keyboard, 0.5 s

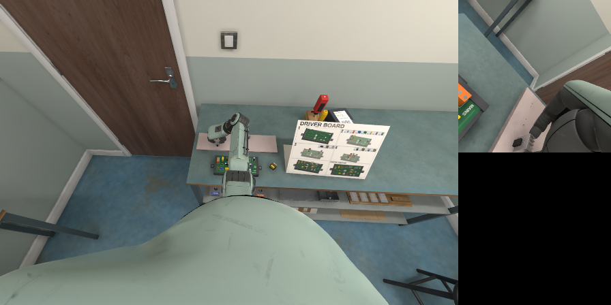R -69 852 622, 2 96 26, -100 0 9, 10, tips 19 36 149, 20 78 151, 8 53 89, -13 49 80. Base. Camera 899, 0 84 54, 100 0 0

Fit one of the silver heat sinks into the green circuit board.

> x10 thumb 1 10 -4 index 1 -11 -3 middle 0 -1 -3 ring 0 0 -3
